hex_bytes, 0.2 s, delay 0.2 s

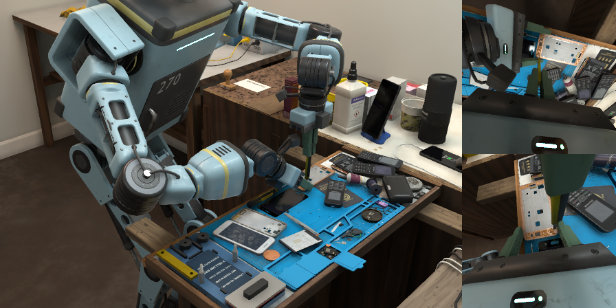R 177 755 1256, 55 64 54, 70 0 -71, 67. L 198 650 1233, 1 100 0, 72 0 69, 6. Base. Camera 1535, 0 47 88, 100 0 0

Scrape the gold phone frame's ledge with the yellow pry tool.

8008008008008008007BF8009927FC800800800FF8800800800
